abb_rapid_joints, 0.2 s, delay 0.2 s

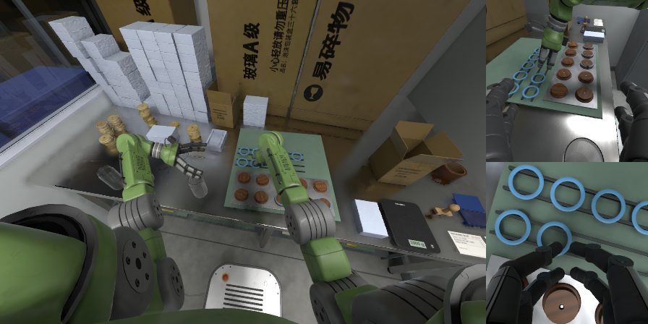R joints -19 6 73 13 21 -84 116, 643 -19 835, 36 7 -93, 29 -96 4, 8, tips 19 -12 146, 18 11 146, -18 11 146, -18 -11 146. L joints 35 -4 86 11 128 -151 55, 505 240 978, 15 -90 -40, -99 -17 -1, 126, tips 19 73 146, 18 -73 147, -18 -73 147, -18 73 147. Torso joints 670. Base. Camera 108 11 1510, 61 8 -79, 13 -99 0
T_ROB_R: MoveAbsJ [-18.7,6.1,73.0,13.4,21.5,-84.2,116.2], vmax, fine, tool0;
T_ROB_R: g_MoveTo 7.6;
T_ROB_R: Set_thumb [18.9,-12.3,146.4];
T_ROB_R: Set_index [18.4,11.3,145.8];
T_ROB_R: Set_middle [-18.4,11.1,145.8];
T_ROB_R: Set_ring [-18.4,-11.1,145.7];
T_ROB_L: MoveAbsJ [34.9,-3.6,86.0,10.5,128.0,-151.4,54.6], vmax, fine, tool0;
T_ROB_L: g_MoveTo 126.1;
T_ROB_L: Set_thumb [18.6,73.0,146.5];
T_ROB_L: Set_index [18.4,-72.9,146.7];
T_ROB_L: Set_middle [-18.4,-72.8,146.8];
T_ROB_L: Set_ring [-18.4,72.9,146.8];
Set_torso [670.2];
Set_base [0.0,0.0,0.0];

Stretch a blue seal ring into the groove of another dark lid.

T_ROB_R: MoveAbsJ [-23.7,13.3,63.5,13.1,7.3,-73.6,137.4], vmax, fine, tool0;
T_ROB_R: g_MoveTo 10.2;
T_ROB_R: Set_thumb [18.9,-13.2,146.7];
T_ROB_R: Set_index [18.4,13.0,146.3];
T_ROB_R: Set_middle [-18.4,12.9,146.3];
T_ROB_R: Set_ring [-18.4,-12.8,146.1];
T_ROB_L: MoveAbsJ [34.9,-3.8,86.1,10.6,128.1,-151.4,54.6], vmax, fine, tool0;
T_ROB_L: Set_thumb [18.6,73.3,147.0];
T_ROB_L: Set_middle [-18.4,-72.7,146.9];
T_ROB_L: Set_ring [-18.4,72.8,146.8];
